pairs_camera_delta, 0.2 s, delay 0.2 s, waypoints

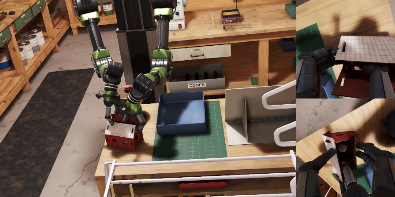R -156 96 1865, 13 87 47, 43 -48 77, 46, tips 0 -32 146, 12 31 146, -12 31 146. L -63 155 1823, 8 99 13, -85 0 53, 0, tips 0 5 128, 12 -11 128, -12 -7 130. Base. Camera 1078, -13 -87 -48

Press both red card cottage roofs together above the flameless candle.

R: position x=-1 y=+5 z=-2 rotation rx=+0.4 ry=-0.3 rz=-0.5 grip=-4 thumb thumb_x=+0 thumb_y=+2 thumb_z=+0 index index_x=+0 index_y=-1 index_z=+0 middle middle_x=+0 middle_y=-1 middle_z=+0 | L: position x=+1 y=+3 z=+0 rotation rx=-0.1 ry=+0.1 rz=+0.0 grip=+1 thumb thumb_x=+0 thumb_y=+3 thumb_z=+0 index index_x=+0 index_y=-3 index_z=+0 middle middle_x=+0 middle_y=-2 middle_z=+0 | base forward=+0 left=+0 turn_left=+0.0
